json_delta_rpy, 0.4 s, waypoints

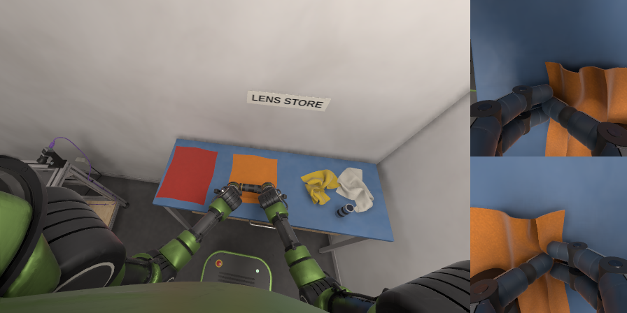R 438 -78 856, 0 1 -100, -100 -1 0, 0, tips 0 -5 143, 12 7 145, -12 7 145. L 415 76 854, 0 0 -100, 100 1 0, 0, tips 0 3 142, 12 -5 145, -12 -5 145. Base. Camera 99 11 1818, 51 9 -86, 17 -99 0

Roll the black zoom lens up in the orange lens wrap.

{"right": {"position": {"x": 0.0, "y": -0.1, "z": -0.6}, "thumb": {"thumb_x": 0.0, "thumb_y": 11.6, "thumb_z": -6.2}, "index": {"index_x": 0.0, "index_y": -9.2, "index_z": -4.1}, "middle": {"middle_x": 0.0, "middle_y": -9.9, "middle_z": -4.4}}, "left": {"position": {"x": 0.0, "y": 0.0, "z": -0.2}, "thumb": {"thumb_x": 0.0, "thumb_y": -1.6, "thumb_z": 3.7}, "index": {"index_x": 0.0, "index_y": 4.6, "index_z": 1.8}, "middle": {"middle_x": 0.0, "middle_y": 4.9, "middle_z": 1.9}}}
